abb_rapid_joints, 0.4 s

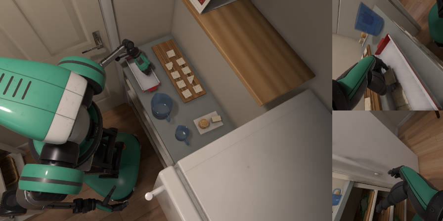R joints -51 16 -1 89 -1 37 113, 186 -235 766, 68 73 -11, 66 -67 -36, 96, tips 15 -12 123, 21 106 124, 4 106 125, -13 107 122, -28 104 102. L joints -23 14 57 104 63 -86 -105, 227 534 865, 23 29 -93, -62 78 9, 31, tips 15 -15 124, 15 -77 126, 6 -44 71, -10 -40 63, -21 -40 57. Torso joints 365. Base. Camera 348 -225 2089, 3 37 -93, 99 9 7
T_ROB_R: MoveAbsJ [-51.1,15.6,-0.9,88.6,-0.9,37.4,112.8], vmax, fine, tool0;
T_ROB_R: g_MoveTo 96.0;
T_ROB_R: Set_thumb [15.0,-12.1,123.1];
T_ROB_R: Set_index [21.1,105.7,124.2];
T_ROB_R: Set_middle [4.0,106.3,125.3];
T_ROB_R: Set_ring [-12.5,106.7,121.6];
T_ROB_R: Set_little [-28.1,104.4,102.2];
T_ROB_L: MoveAbsJ [-23.1,14.1,56.5,104.1,63.4,-86.2,-105.2], vmax, fine, tool0;
T_ROB_L: g_MoveTo 30.8;
T_ROB_L: Set_thumb [15.0,-14.9,124.4];
T_ROB_L: Set_index [15.0,-77.4,125.7];
T_ROB_L: Set_middle [6.2,-44.0,70.9];
T_ROB_L: Set_ring [-9.7,-40.2,62.8];
T_ROB_L: Set_little [-21.1,-39.7,56.5];
Set_torso [364.9];
Set_base [0.0,0.0,0.0];

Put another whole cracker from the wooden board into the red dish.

T_ROB_L: MoveAbsJ [-22.4,14.0,57.6,103.1,63.1,-86.9,-106.2], vmax, fine, tool0;
T_ROB_L: g_MoveTo 35.7;
T_ROB_L: Set_thumb [15.0,-11.2,124.3];
T_ROB_L: Set_index [14.7,-81.7,125.7];
T_ROB_L: Set_middle [6.2,-43.9,70.8];
T_ROB_L: Set_ring [-9.8,-40.3,62.7];
T_ROB_L: Set_little [-21.0,-39.7,58.0];
Set_base [0.0,-0.1,0.0];
